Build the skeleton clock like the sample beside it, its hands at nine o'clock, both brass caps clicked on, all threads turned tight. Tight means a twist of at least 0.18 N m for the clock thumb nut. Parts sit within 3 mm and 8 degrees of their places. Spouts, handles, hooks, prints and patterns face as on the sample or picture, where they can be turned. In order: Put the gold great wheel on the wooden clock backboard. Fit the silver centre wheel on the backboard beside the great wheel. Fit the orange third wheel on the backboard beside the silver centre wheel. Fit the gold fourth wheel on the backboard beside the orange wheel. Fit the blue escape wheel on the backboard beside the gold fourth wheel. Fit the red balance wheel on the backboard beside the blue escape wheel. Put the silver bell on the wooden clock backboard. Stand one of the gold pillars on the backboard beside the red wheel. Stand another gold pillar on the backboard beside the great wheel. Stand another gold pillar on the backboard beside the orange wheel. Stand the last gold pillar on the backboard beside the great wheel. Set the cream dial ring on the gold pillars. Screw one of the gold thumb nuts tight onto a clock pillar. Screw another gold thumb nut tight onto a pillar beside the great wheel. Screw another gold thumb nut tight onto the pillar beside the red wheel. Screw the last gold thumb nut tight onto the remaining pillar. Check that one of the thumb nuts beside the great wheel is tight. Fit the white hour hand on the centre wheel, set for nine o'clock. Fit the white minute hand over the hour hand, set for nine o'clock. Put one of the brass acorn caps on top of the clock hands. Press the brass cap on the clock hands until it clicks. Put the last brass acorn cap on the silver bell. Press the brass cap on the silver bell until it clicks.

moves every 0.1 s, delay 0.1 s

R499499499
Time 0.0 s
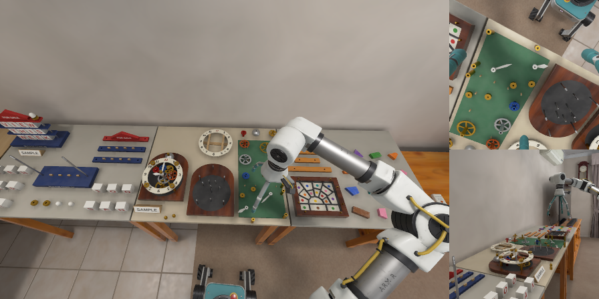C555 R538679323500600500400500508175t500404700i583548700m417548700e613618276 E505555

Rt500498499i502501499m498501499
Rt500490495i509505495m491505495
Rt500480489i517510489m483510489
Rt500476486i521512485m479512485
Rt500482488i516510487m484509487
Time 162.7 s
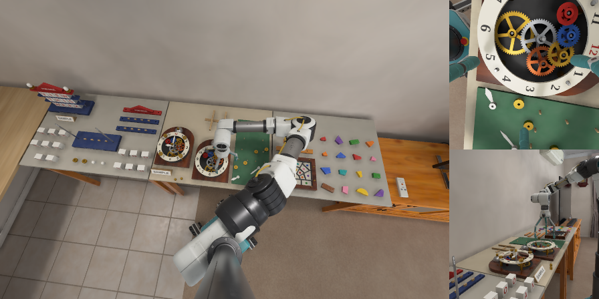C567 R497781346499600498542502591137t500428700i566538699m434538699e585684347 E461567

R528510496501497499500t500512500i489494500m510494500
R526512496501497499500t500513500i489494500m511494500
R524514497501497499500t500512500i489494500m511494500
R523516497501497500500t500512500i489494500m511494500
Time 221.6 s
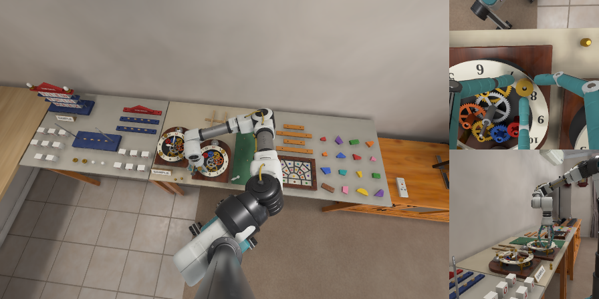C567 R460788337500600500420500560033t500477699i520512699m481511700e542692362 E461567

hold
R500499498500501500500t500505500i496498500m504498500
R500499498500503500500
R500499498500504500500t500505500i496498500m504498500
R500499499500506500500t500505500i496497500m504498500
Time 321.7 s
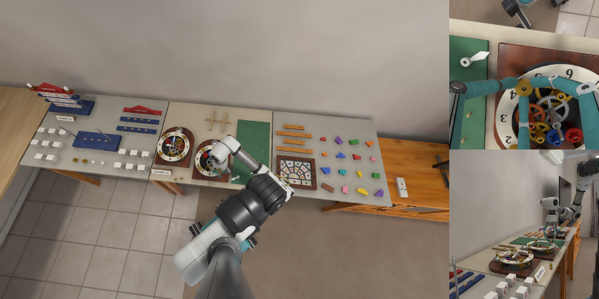C567 R492788334500600500412500548020t500484699i514508699m485508699e568742293 E461567

R500499499500487500500i501500500
R500499499500479500500t500498500i502500500m499501500
R500499499500463500500t500498500i502500500m498501500
R500499499500447500500t500497500i503501500
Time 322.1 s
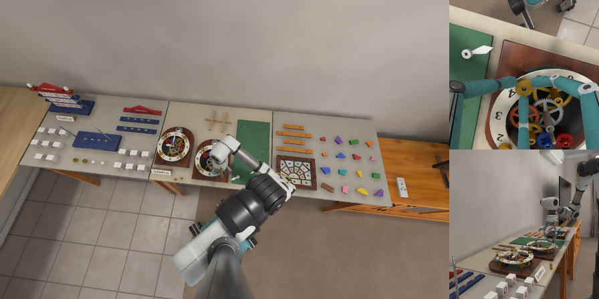C567 R492788334500600500405500531024t500482699i515510700m483509699e570740296 E461567

R500499499500436500500
R499498499500432500500t500498500i503501500e523463552
R499499498500432500500i502501500m499501500e520459553
R500499498500432500500t500498500
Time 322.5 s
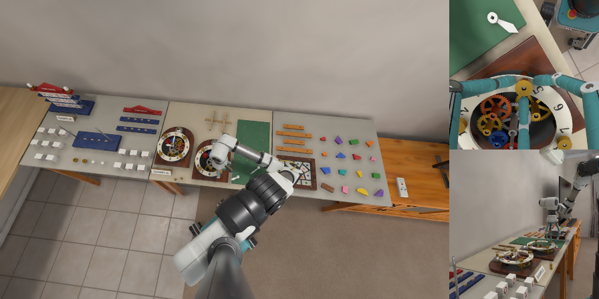C567 R492788334500600501411500455030t500479699i518511699m482510699e577731311 E461567

R500499498499431500500
R500498498499431500500m499501500
R500498499499431500500
R500499499500431500500
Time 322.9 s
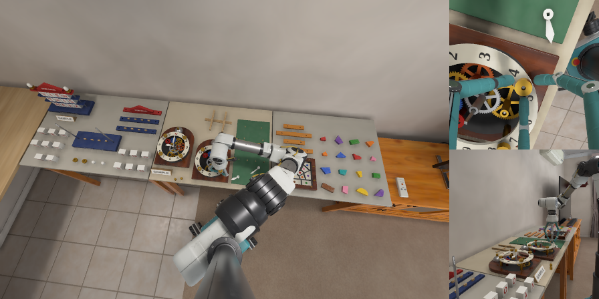C567 R492788333500600500487500401033t500477699i519511700m480511699e580716328 E461567

R500499499500431500500
R500499498500431500500
R500499499500431500500
R500499499500431500500
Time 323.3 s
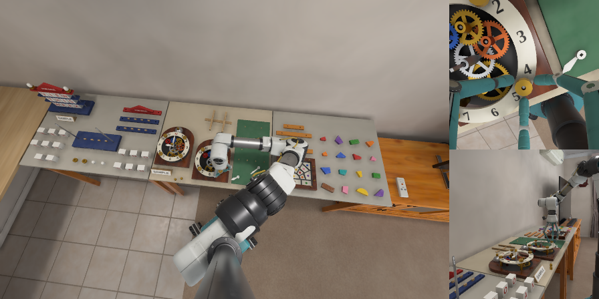C567 R492788333500600501567500425033t500477699i519511700m480511699e580709336 E461567

R499499499499431500500
R499498498499431500500
R500499498500431500500e501486509
R500499498500431500500e502489506
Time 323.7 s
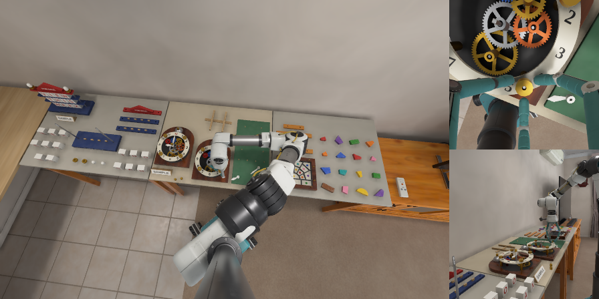C567 R492788333500600500600500502033t500477699i519511700m480511699e579704340 E461567

R500499499500431500500
R500499499500431500500
R499499499500431500500
R500499499500431500500
